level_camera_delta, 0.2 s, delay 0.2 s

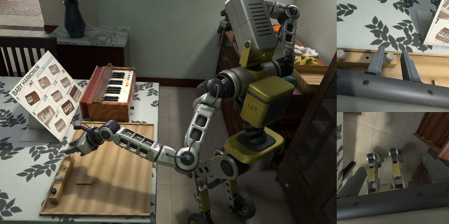R 346 490 1305, 0 100 0, 84 0 54, 110. L -344 713 681, -81 57 11, 13 0 99, 32. Base. Camera 824, 3 60 80, 100 -6 0

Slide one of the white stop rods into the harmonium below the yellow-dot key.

R500500500 L487540502500500500500 B500500500
